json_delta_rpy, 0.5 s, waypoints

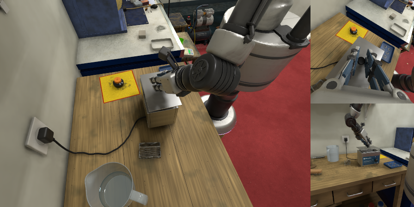R 498 176 192, 28 -66 -70, -92 -39 1, 22. Camera 588 541 595, -12 -56 -82, -98 21 0

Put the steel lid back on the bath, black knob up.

{"arm": {"position": {"x": 4.9, "y": -11.8, "z": -25.0}, "rotation": {"roll": -0.2, "pitch": -0.4, "yaw": -1.8}, "grip": 0.00}}
